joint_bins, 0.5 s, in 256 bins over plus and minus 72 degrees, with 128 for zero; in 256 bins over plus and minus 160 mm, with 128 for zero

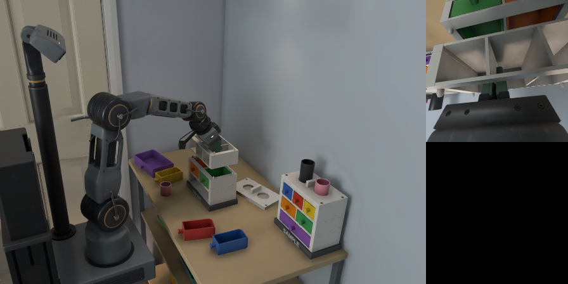R joints -18 2 108 -15 41 28, 514 113 221, 51 -1 -86, 3 100 0, 4. Torso joints 371. Base. Camera -142 -1053 870, 44 79 -42, 88 -47 2

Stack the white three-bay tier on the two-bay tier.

128 129 131 127 123 128 11 128 128 128 128
